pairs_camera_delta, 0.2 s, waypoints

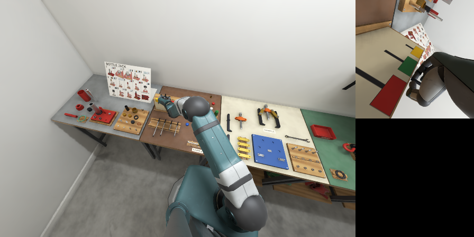R -95 -182 952, 20 -65 73, -98 -17 12, 0, tips 18 34 107, 19 54 108, 7 44 70. Base. Head 25 58. Camera 859, 0 -54 -84

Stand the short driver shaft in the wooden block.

position x=+0 y=+0 z=+0 rotation rx=+0.0 ry=+0.1 rz=+0.0 grip=+7 thumb thumb_x=+0 thumb_y=-6 thumb_z=+0 index index_x=-1 index_y=+5 index_z=-1 middle middle_x=+0 middle_y=+0 middle_z=+0 | head pan=-0.2 tilt=-0.1
